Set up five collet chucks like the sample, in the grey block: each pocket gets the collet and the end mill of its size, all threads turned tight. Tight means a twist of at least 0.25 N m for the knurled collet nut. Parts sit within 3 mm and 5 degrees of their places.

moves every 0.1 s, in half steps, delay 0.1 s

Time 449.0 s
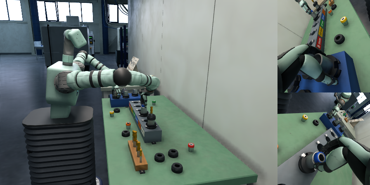C515 R508610565500600500465500594028t513517605i520559606m505557605e478548486 L448623665500600500430500571065t513500605i520424606m505421605e373539691

R498458495500498500500t500497500i500502500m500502500 Lt500501500i500511500m500512500
R502442483500490500500t500493500i500508500m500508500 Lt500499500i500503500m500502500
R506432470500478500500t500489500i500512500m500513500 Lt501481499i500505500m500506499
R513442446499458502500t500485500i500516500m500517500 Lt502463494i499511499m500512497
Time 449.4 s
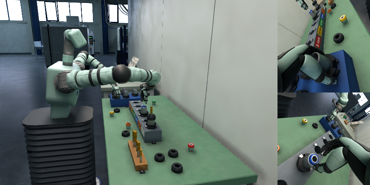C515 R509600562501600500460500592038t513513605i520564606m505563605e477544485 L448625664500600500430500571059t513500604i520428606m505429605e374540692

R519460425499440502500t500483500i500517500m500518500 Lt504452488i498519498m500519495
R523482413500432500500t500483498i500516499m500518500 L500494496t504455489
R524500409500428500500i500511498m500513500 L500490496t504455487i498522497m500522494
R525512408497426501500 L500488496
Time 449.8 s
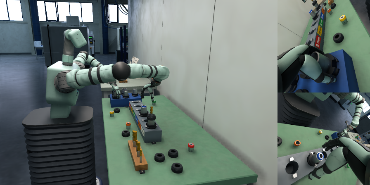C515 R514594546501600501424500565080t513493604i521586605m505585606e477541487 L448625665500600500430500571055t512496605i520428606m505428605e374540692

R524518409497426501500 L499484497
R523518409497428501500t500499500i500503499 L499476497
R521518408498428499500 L497468496
R519518407498428499500 L495456496
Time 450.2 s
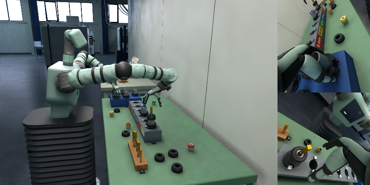C515 R520598527500600501401500515081t513489603i520587605m505589605e479541495 L448623665500600500430500571055t513495605i520427606m505428605e373539691

R521518408498428499500 L497432496
R521518408498426499500 L499412497
R522520406496426498500 L503404490
R522520406496426498500 L517412461
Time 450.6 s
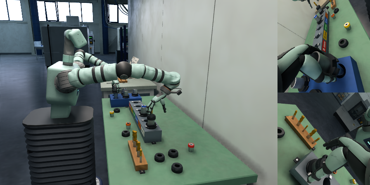C515 R525602507500600501408500461081t513489603i520589605m505589605e479541498 L448609665500600500430500571055t513495605i520427606m505428605e367537690

R522520406498426499500 L533430429
R523520407498428499500 L544448410
R525520408498428499500e488500443 L548462406
R525520408498426499500 L547472405e586498502
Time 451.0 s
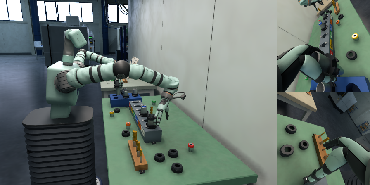C515 R531607487499600500442500419081t513489603i520589605m505589605e477539490 L456597649500600500430500571055t513495605i520427606m505428605e372536690

R523520407501426498500 L546474402
R521518408501428498500 L546470402
R521520408499428497500 L544472401
R522524410499428497500 L546472402
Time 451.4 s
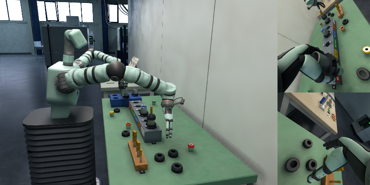C515 R537611467499600500493500400081t513489603i520589605m505589605e472538475 L467593629499600500430499571055t513495605i520427606m505428605e392535690

R521532412501430498500 L548472403e603482459
R519544420501436498500 L547472405e598480450
R516554430499442497500 L547472405e593480443
R511562445499456497500 L547472405e590484435
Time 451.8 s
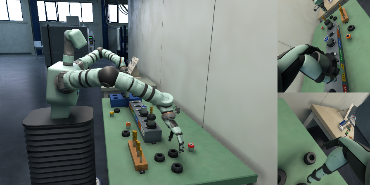C515 R542620449499600500542500409081t513489603i520589605m505589605e466542461 L478589608499600500430499571055t513495605i520427606m505428605e414532682

R507566463501470498500 L547472405e583488431
R503554481501484498500 L546472407e575486425
R496538494 L546472407e567488422
R496518500499498497500 L546470407e561490416
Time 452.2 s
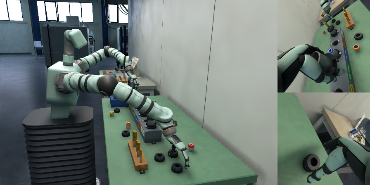C515 R545634442499600500559501419081t513489603i520589605m505589605e465551458 L489585586499600501430499571055t513495605i520427606m505428605e432528667

L545470408e557496412
L545472408e549498410
L546472407e544504406
R495496502 L545484408e540516404
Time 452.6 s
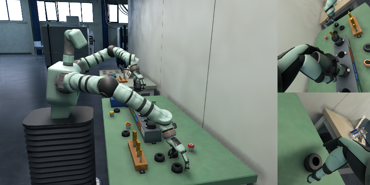C515 R545635442500600500559500419081t513489603i520589605m505589605e465553458 L500581565499600500430499571055t513495605i520427606m505428605e444526647

L546498411e536522400
L542524418e531538404
L533548432e528552416
L522566455e518556444
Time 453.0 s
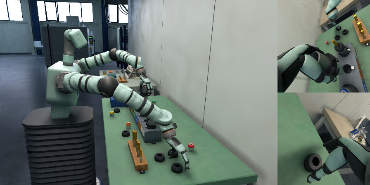C515 R545636442500600500559500419081t513489603i520589605m505589605e465552458 L510586546499600501430499571055t513495605i520427606m505428605e452531626

L513568478e513550464
L504556493e510542480
L499538502e507532490
L498516504e504518493
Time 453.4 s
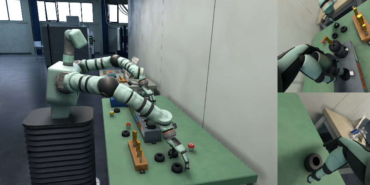C515 R545636442500600500559500419081t513489603i520589605m505589605e465552458 L513601540499600500430499571055t513495605i520427606m505428605e455542617

Le500506496
hold
hold
hold
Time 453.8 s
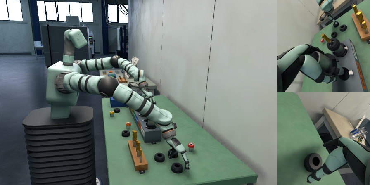C515 R544636442500600500559500419081t513489603i520589605m505589605e465552458 L513603540500600500430500571055t513495605i520427606m505428605e456543617

hold
R494494504 L494488504
R493492505 L493488505
L493488505
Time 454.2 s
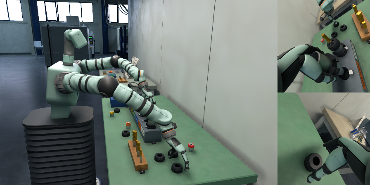C515 R544636442500600500559500419081t513489603i520589605m505589605e465552458 L513603541500600500430500571055t513495605i520427606m505428605e456543617

R495492502
L495488502
hold
L495490502
L494502504
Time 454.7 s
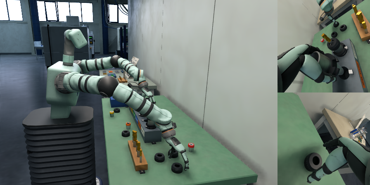C515 R544635442500600500559500419081t513489603i520589605m505589605e465552458 L513603541500600500430500571055t513495605i520427606m505428605e456543618

L496516505
L496532505
L496542505
L495546502
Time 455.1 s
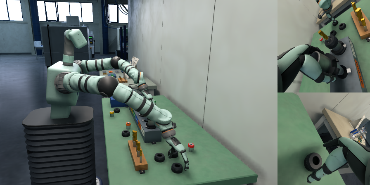C515 R544635442500600500559500419081t513489603i520589605m505589605e465552458 L513609541500600500430500571055t513495605i520427606m505428605e456546618

L495544502
L495534502
L496524503e503526490
L495516502e501516489
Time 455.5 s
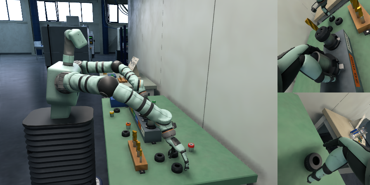C515 R544635442500600500559500419081t513489603i520589605m505589605e465552458 L513620541500600500430500571055t513495605i520427606m505428605e457553616

L495510502e500514491
L496506503e501514494
Le502506496
hold
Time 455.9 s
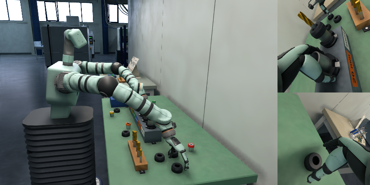C515 R544635443500600500559500419081t513489603i520589605m505589605e465552458 L513625541500600500430500571055t513495605i520427606m505428605e457556615

hold
R496512503t500507502i500498501m500498500 Lt503463492i499518498m500518496
R497528505t500512501i500492501m500492500 L496496503t501485499i499507500m500507499
R497528505t500515501i500488501m500488500 L496494503t500501500i500499500m500499500
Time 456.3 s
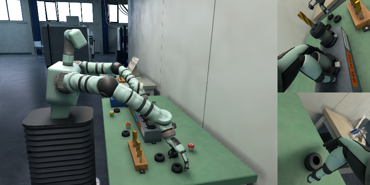C515 R544637443500600500559500419081t513491604i520588605m505589605e465553458 L513625541500600500430500571055t513495605i520427606m505428605e457556616

R498520504t500511500i500489500m500488500 L496488503t500501500
R496510503t500510500i500490500m500488500 L496474503t500501500i500498500m500499500
Rt500505500i500490500m500488500 L494458504t500501500i500498500m500498500
Rt500506500i500491500m500490500 L492438512t500504499i500495500m500495500
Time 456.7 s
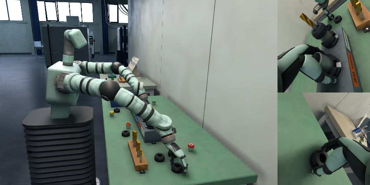C515 R544642443500600500559500419055t513506605i520574606m505575605e467557460 L513622541500600500430500571060t513498604i520425606m505426605e457555616

Rt499500500i500497500m500495500 L492426525t500509499i500490500m500490500e495450524
Rt500506499i500498499m500497499 L490430548500496500500t500511499i500490499m500486499e492448543
R496490503t501522496i499491498m500490497 L484440568500494500500t500510499i500492499m500490500e489458564
R496472503t503537489i498483496m499483494 L484458583499492502500e484468573
